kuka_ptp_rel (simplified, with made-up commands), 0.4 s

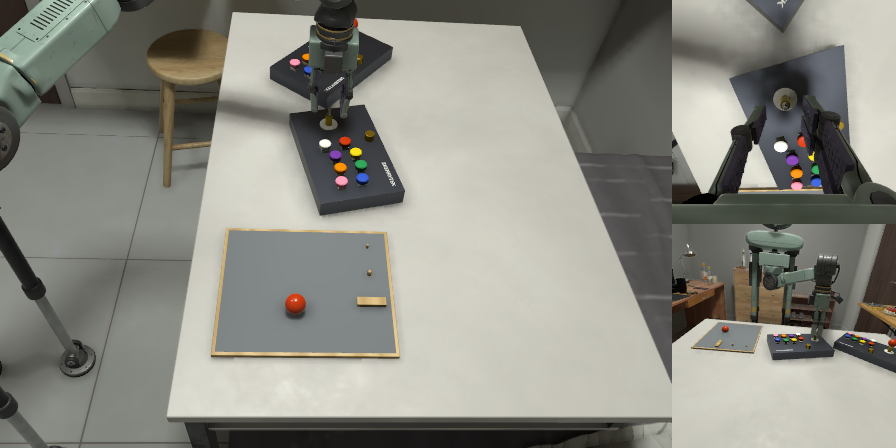R joints -58 106 88 78 76 96 -105, 787 179 92, 0 1 -100, 99 -12 0, 42. Torso joints 574. Camera 649 -707 789, 13 64 -76, 99 -11 7

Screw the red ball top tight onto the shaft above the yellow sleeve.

PTP_REL {A1 2.23, A2 1.19, A3 -1.74, A4 9.14, A5 -2.17, A6 -0.98, A7 -5.92}
GRIP(45.2)
